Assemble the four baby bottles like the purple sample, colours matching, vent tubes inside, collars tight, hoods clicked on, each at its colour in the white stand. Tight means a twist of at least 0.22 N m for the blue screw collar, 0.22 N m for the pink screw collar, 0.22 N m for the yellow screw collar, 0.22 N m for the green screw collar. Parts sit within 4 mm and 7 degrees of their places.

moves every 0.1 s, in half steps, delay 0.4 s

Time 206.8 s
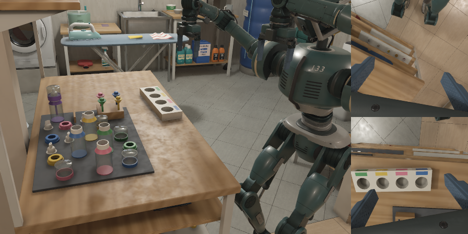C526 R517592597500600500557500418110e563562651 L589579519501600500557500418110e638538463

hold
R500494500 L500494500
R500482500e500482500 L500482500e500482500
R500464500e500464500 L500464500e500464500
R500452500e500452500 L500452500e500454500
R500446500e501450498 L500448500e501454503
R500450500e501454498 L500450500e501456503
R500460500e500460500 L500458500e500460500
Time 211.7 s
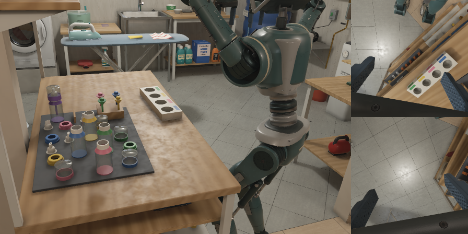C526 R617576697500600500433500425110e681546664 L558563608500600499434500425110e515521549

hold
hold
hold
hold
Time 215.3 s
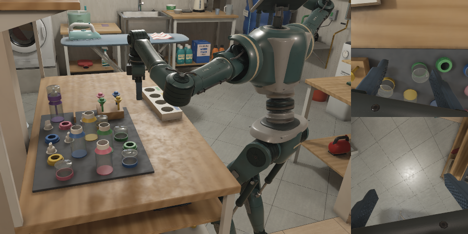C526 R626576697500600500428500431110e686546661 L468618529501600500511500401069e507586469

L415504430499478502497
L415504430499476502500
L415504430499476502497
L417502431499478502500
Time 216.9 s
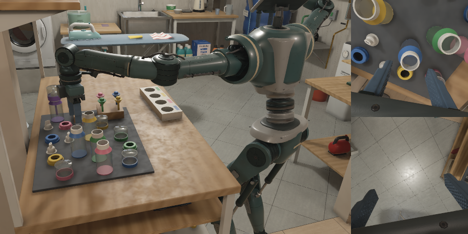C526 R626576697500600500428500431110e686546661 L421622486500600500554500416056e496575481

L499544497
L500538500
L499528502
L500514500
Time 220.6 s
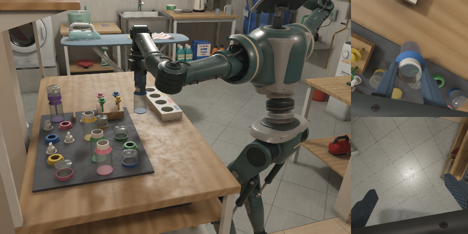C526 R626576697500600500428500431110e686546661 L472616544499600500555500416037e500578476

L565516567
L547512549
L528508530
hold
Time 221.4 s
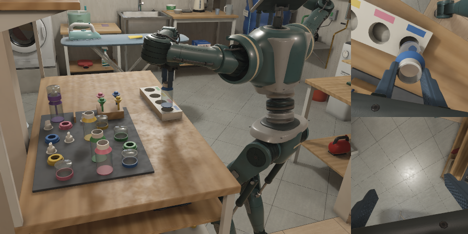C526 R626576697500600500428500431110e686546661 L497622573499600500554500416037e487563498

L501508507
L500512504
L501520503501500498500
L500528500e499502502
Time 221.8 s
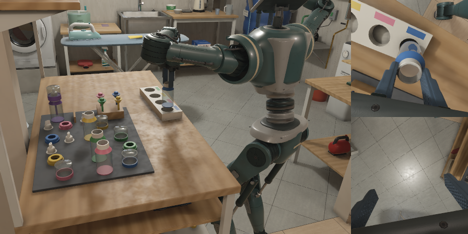C526 R626576697500600500428500431110e686546661 L497622573500600500554500416037e487563498

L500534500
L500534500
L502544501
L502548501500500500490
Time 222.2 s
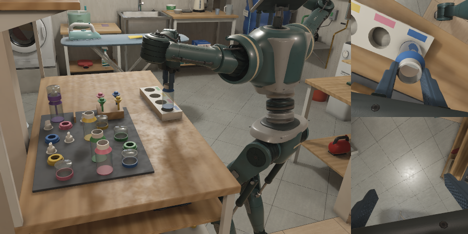C526 R626576697500600500428500431110e686546661 L497625574500600500554500416037e487563500

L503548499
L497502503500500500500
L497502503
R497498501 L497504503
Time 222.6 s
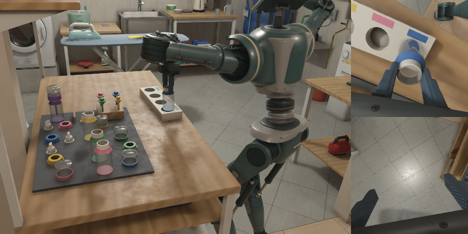C526 R626576697500600500428500431110e686546661 L497628574501600500554500416037e486563500

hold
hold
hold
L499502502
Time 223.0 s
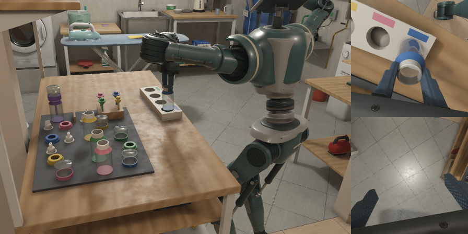C526 R625576698500600500428500431110e686546661 L497628574501600499554498416037e486563501

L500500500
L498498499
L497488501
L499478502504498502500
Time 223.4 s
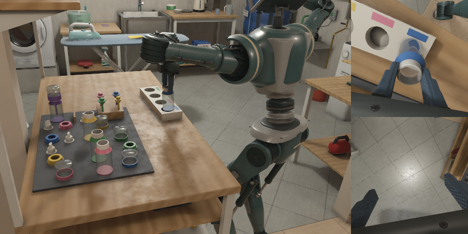C526 R626576697500600500428500431110e686546661 L497628574501600499554499416037e486563501

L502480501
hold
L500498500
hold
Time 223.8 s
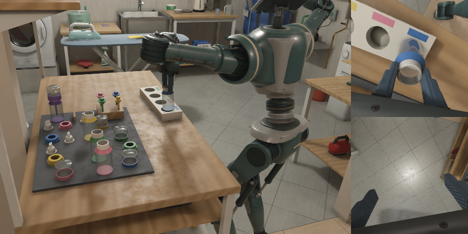C526 R626576697500600500428500431110e686546661 L496627574500600500554500416037e486563500

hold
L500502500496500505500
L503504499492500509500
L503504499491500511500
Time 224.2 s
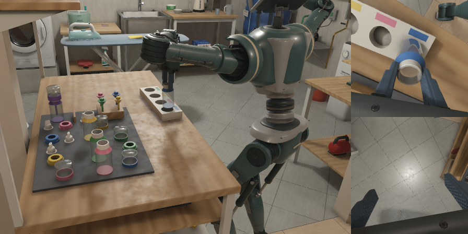C526 R626576697500600500428500431110e686546661 L497625574500600501555501416037e487563499

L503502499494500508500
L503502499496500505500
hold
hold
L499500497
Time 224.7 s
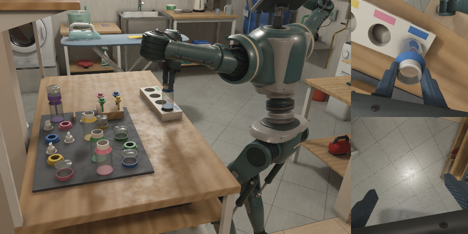C526 R626576697500600500428500431110e686546661 L497625574494600496555500416037e486561502

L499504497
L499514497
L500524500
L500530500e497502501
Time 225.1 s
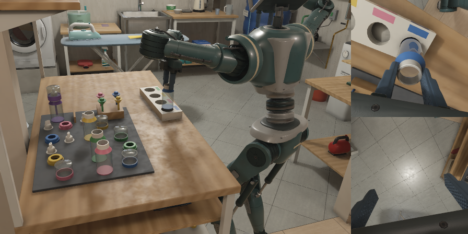C526 R626576697500600500428500431110e686546661 L497626574492600494555499416037e486561504

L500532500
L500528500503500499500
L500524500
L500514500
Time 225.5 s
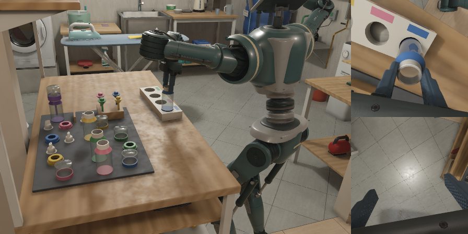C526 R626576697500600500428500431110e686546661 L497628574492600494555500416037e485562504

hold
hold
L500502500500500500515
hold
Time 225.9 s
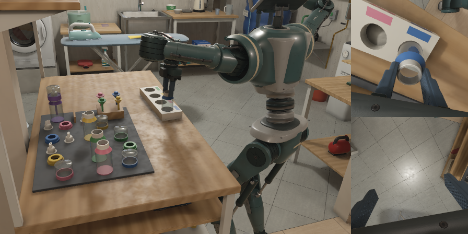C526 R626576697500600500428500431110e686546661 L497634574493600496555500416037e485563504

hold
hold
L500490500
L500466500
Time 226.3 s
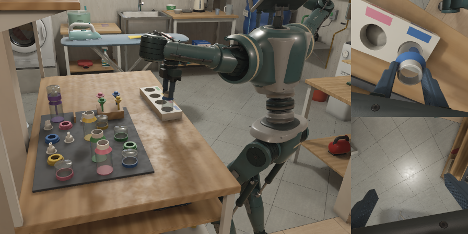C526 R626576697500600500428500431110e686546661 L497635574493600496555500416044e485563504

L491450481
L478448451
L464462421501500498500
L456480405
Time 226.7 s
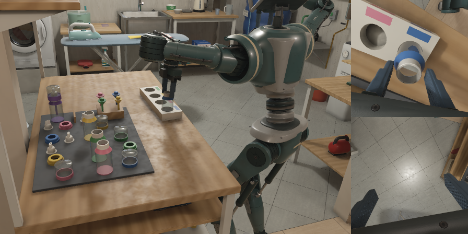C526 R626576697500600500428500431110e686546661 L497633574493600495555500416052e485563504

L454496399501500498500
L453500397
L451500396499500497500
L451500396e565572441
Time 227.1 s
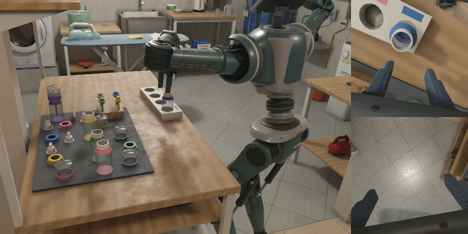C526 R626576697500600500428500431110e686546661 L491624559493600496555501416052e493570486

L452500394501500498500e568558449
L451500396e566532452
L450500393498500499500e556504461
L450500393498500499500e553490464
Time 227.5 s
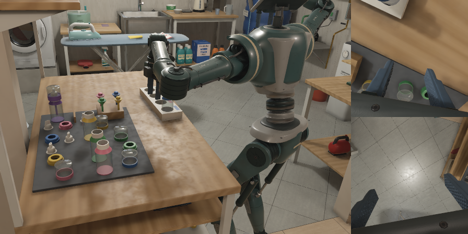C526 R626576697500600500428500431110e686546661 L481623537495600497555500416052e507586469

L450498393e546476470
L450498393501500498500e540464474
L449498395e530464480
L449498395e521466487
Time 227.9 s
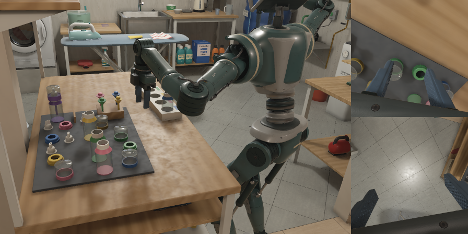C526 R626576697500600500428500431110e686546661 L473623518497600498555500416052e517590462

L449498395498500499503
L449498395
L451498398501500498500
L453498401e481498509
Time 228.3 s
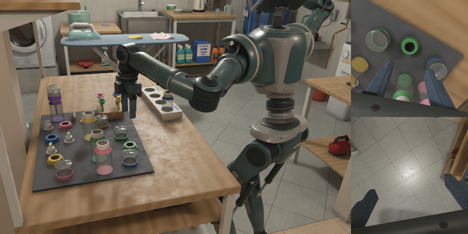C526 R626576697500600500428500431110e686546661 L463623496498600500555501416052e526584457

L460500415
L471502442
L482500466
L489500484
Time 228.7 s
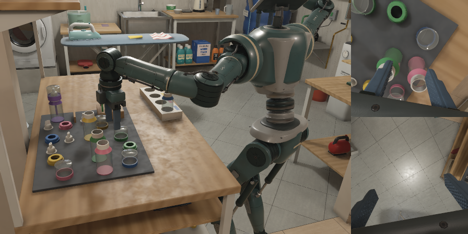C526 R626576697500600500428500431110e686546661 L453622474500600500555500416055e526580456

L494500493500500500500
hold
hold
hold
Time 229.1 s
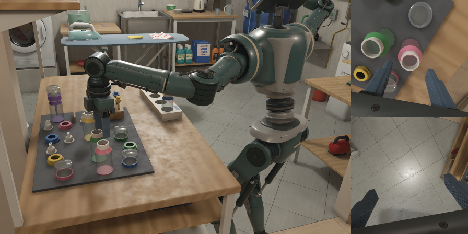C526 R626576697500600500428500431110e686546661 L448622462500600500555500416055e523580458

L501514503
L503530503
L504542502
L502546501
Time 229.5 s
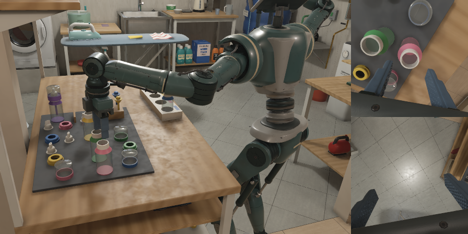C526 R626576697500600500428500431110e686546661 L448622462500600500554500416055e522580458

L500538500
L500528500
L500516500497500501500e500508500
hold
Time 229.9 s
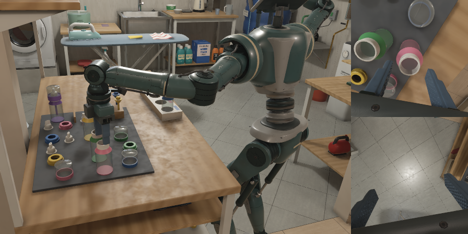C526 R626576697500600500428500431110e686546661 L448629462500600500555500416055e523580458

L500500500500500500500
hold
L500500500500500500474
hold
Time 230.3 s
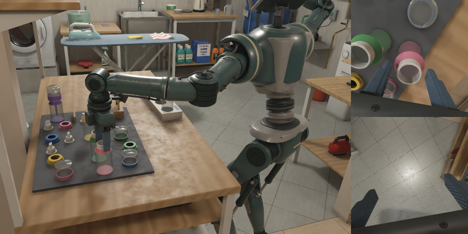C526 R626576697500600500428500431110e686546661 L448634462500600499554499416055e524581458

hold
hold
hold
hold
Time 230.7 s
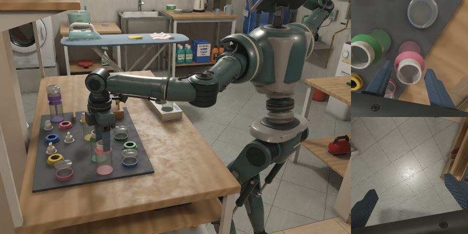C526 R626576697500600500428500431110e686546661 L448634462500600499554499416043e524581458

L500496500
L500476500
L500452500
L502422501
L503400503
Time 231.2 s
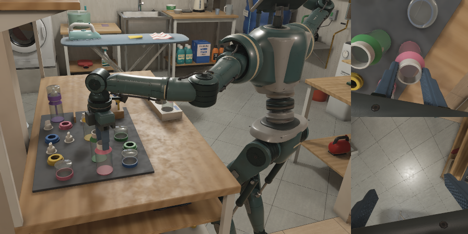C526 R626576697500600500428500431110e686546661 L448634462500600499554499416037e524581458

Re501500498 L506390516e489470506
L512396533e491456507
L521420562e504454502
L529448589e509456500
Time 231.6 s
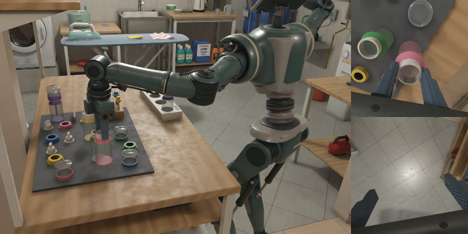C526 R626576697500600500428500431110e686546661 L448621462500600499554500416037e523580458

L534472602e513454499
L536488609e510454502
L537498612e503452508
L537502612e496468509
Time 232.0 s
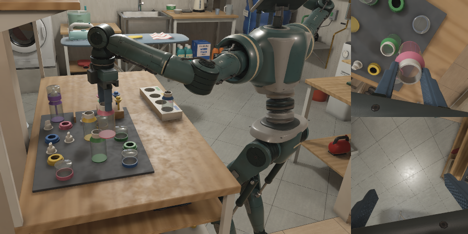C526 R626576697500600500428500431110e686546661 L451603472500600499555499416037e522572459

L537502610e481488514
L537500612e466506518
L537500612e453522523
L537502612
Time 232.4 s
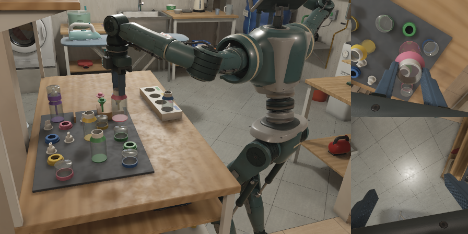C526 R626576697500600500428500431110e686545661 L458600495500600499555499416037e524562459

L537502610
L536500603
L528500582
L520500559
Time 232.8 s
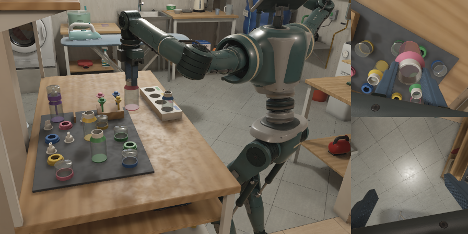C526 R626576697500600500428500431110e686545661 L466600518500600499555500416037e517562463

L514500548
Re501500498 L513500545e467526540
Re500500500 L518502554e468510543
Re500500500 L526498577e459502559
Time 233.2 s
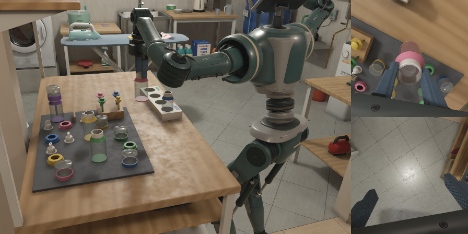C526 R626576697500600500428500431110e686545661 L472600538500600500555500416037e503572473

L533500599e450500581
L536500609e450500596
Re500500500 L537500610e460490596
L536502609e470474594
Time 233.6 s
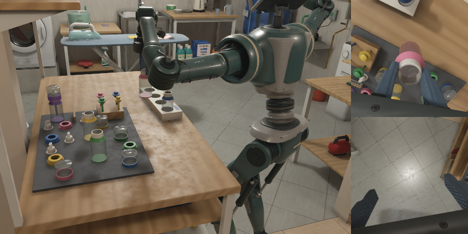C526 R626576697500600500428500431110e686545661 L476600549500600500555500416037e495578482

L536510607e478466586
L533530599e486466577
L527556584e492484560
R500500500 L517582555
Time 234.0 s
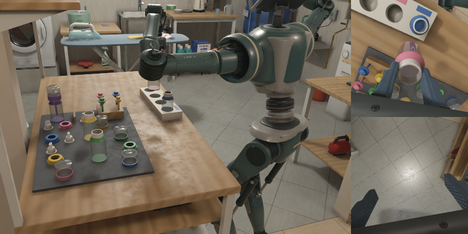C526 R626576697500600500428500431110e686545661 L483601571500600499555499416037e485577500

L508590527
L502572510
L499544502
L500522500
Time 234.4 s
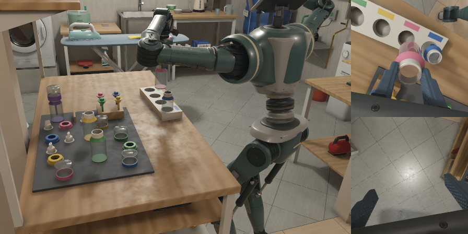C526 R626576697500600500428500431110e686545661 L489609591499600499555499416037e481571517

L500510500
hold
hold
L497508501
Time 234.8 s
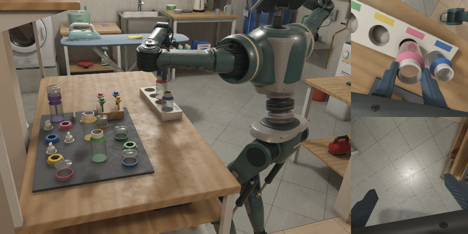C526 R626576697500600500428500431110e686545661 L490622593500600500555500416037e480576519

L497514503
L498516504
L501514503
L500508500
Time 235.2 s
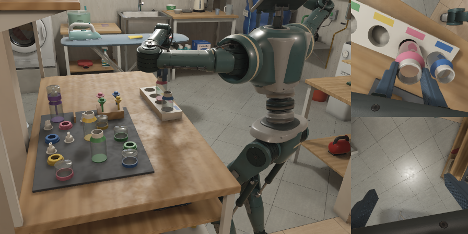C526 R626576697500600500428500431110e686545661 L489623593500600500554500416037e480577519

hold
L500500500
hold
hold
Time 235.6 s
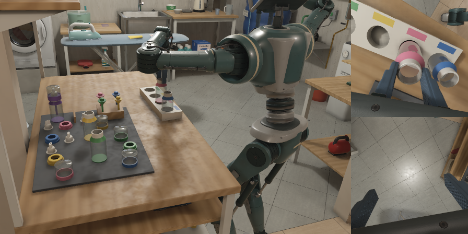C526 R626576697500600500428500431110e686545661 L489626594500600500554500416037e480578519

L500500500
L500504500
L500512500
L500520500
L500526500
L500528500
L500524500
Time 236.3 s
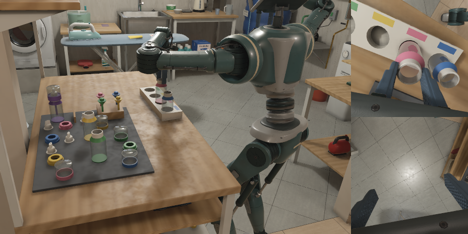C526 R626576697500600500428500431110e686545661 L489627594500600500554500416037e480578519

L500520500
L500512500
hold
L500500500
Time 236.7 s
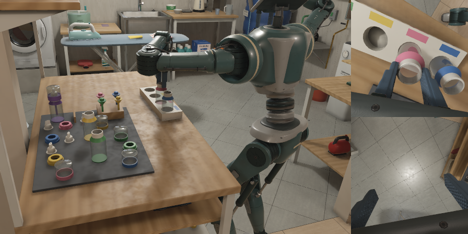C526 R626576697500600500428500431110e686545661 L489632594500600500554500416037e480580519

hold
L500500500501500498515
hold
hold
hold
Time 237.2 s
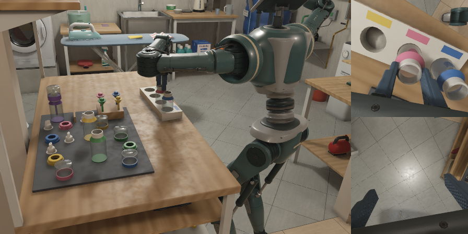C526 R626576697500600500428500431110e686545661 L489634594500600500554500416037e480581519

L500496500
L499478497
L493460491
L468462464
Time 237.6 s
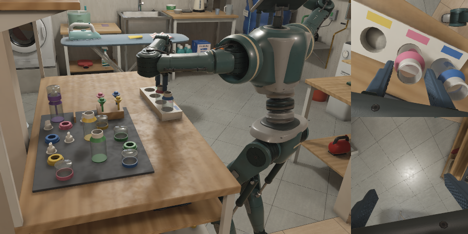C526 R626576697500600500428500431110e686545661 L489634594501600500554500416052e480581518

L442478433
L428490414
L427492412
L424492413
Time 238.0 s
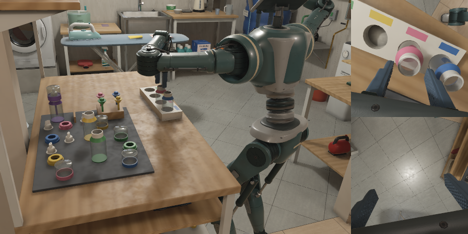C526 R626576698500600500428500431110e686545661 L488629592501600500554500416052e480580518

L424494413499500502500
L424494413
L424494413
L424494413500500500500
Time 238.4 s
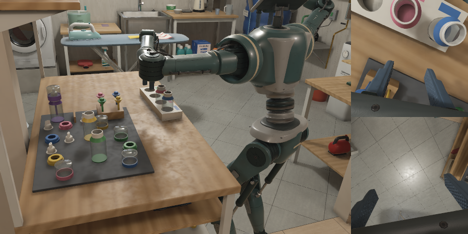C526 R626576697500600500428500431110e686545661 L473626574501600500554500416052e484579502

L424494413
L424494413
L424494413
L426494414
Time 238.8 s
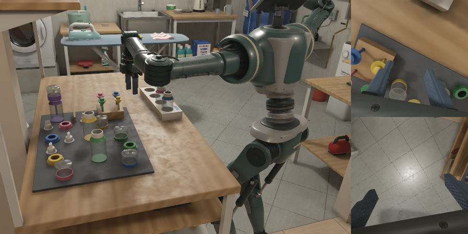C526 R626576697500600500428500431110e686545661 L458625556500600500554500416052e490578489

L426494414499500502503
L427494416
L431494422
L447496440e490494513
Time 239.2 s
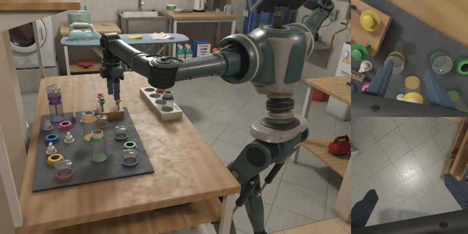C526 R626576697500600500428500431110e686545661 L442624537501600500554500416052e494578483

L467496462e493492510
L484498482
L492500494
hold
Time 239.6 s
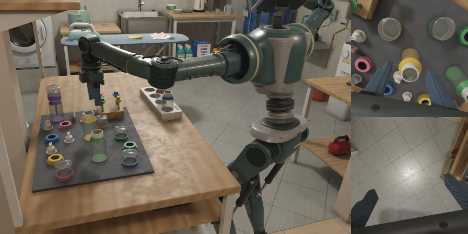C526 R626576697500600500428500431110e686545661 L428623519501600500554500416055e494578483

hold
hold
L500514500
L500530500
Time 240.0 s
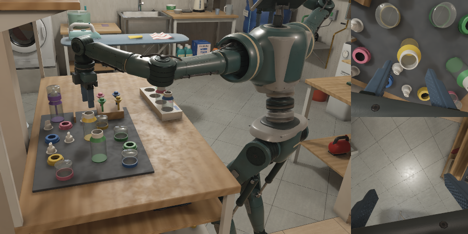C526 R626576697500600500428500431110e686545661 L424622515500600500554500416055e493577485

L500544500
L500548500
L500542500
L500530500
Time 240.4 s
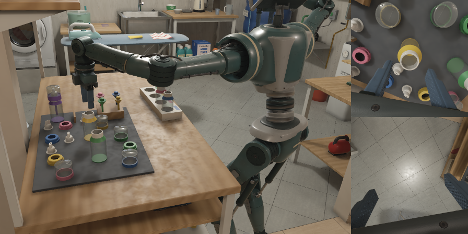C526 R626576697500600500428500431110e686545661 L424624516500600500554500416055e493577485

L500516500
hold
hold
hold
